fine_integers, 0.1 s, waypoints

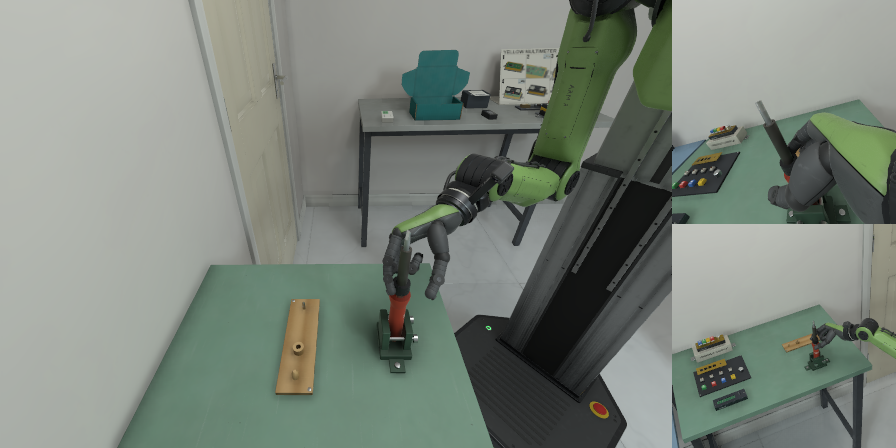R 547 -108 141, 59 57 -58, 70 -71 1, 22, tips 16 25 125, 16 80 126, 6 44 75, -10 40 66. Base. Camera 813 80 473, -47 -67 -57, -81 59 -2
54715,-10772,14145,-23299,-9593,-12138,2191,1564,2478,12460,1573,7979,12640,636,4358,7473,-987,4015,6571,0,0,0

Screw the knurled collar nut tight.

54004,-11219,13715,-23150,-9582,-11962,1667,1535,2435,12467,1543,6972,12541,640,4339,7422,-985,4014,6580,0,0,11
